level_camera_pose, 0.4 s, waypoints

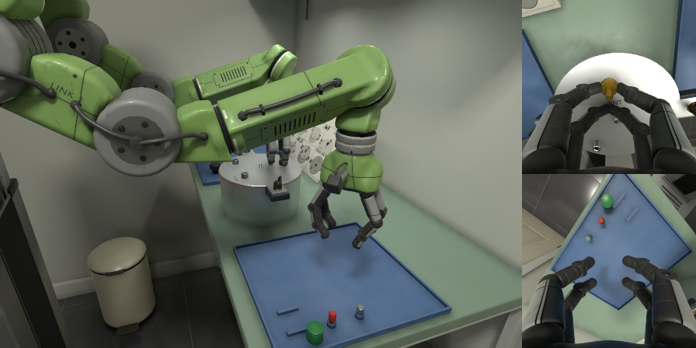R 142 316 466, 0 100 1, -86 -1 51, 39, tips 18 -28 147, 18 27 147, -18 28 146, -18 -28 146. L 43 328 832, 0 100 0, 10 0 -100, 16, tips 18 16 145, 18 -16 146, -18 -4 145, -18 5 145. Base. Camera 465, 0 41 91, 100 1 0
R536579367500600501414499551039t500500500i500500500m500500500r500500500 L511582458500600500510500400016t500500500i500500500m500500500r500500500 B500500500

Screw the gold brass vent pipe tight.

R536579366500600501414499551039 L511582460500600500465500406001t500471484i500541473m500538470r500462471
